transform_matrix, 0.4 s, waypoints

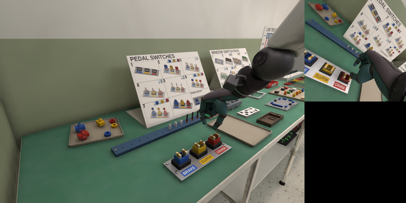R 357 -293 77, 4 -1 -100, 92 -39 4, 12, tips 15 28 124, 15 66 126, 6 43 73, -10 41 64, -22 40 58. Base. Camera 265 191 330, 50 -78 -36, -84 -54 0
matrix: 0.392 0.919 0.039 0.357 0.920 -0.392 -0.010 -0.293 0.006 0.039 -0.999 0.077; gripper: 0.012; thumb: 0.015 0.028 0.124; index: 0.015 0.066 0.126; middle: 0.006 0.043 0.073; ring: -0.010 0.041 0.064; little: -0.022 0.040 0.058
base: 0.000 0.000 0.000

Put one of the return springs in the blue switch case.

matrix: 0.375 0.926 0.049 0.492 0.927 -0.374 -0.020 -0.294 0.000 0.053 -0.999 0.065; middle: 0.006 0.044 0.074; ring: -0.010 0.041 0.066; little: -0.021 0.039 0.059
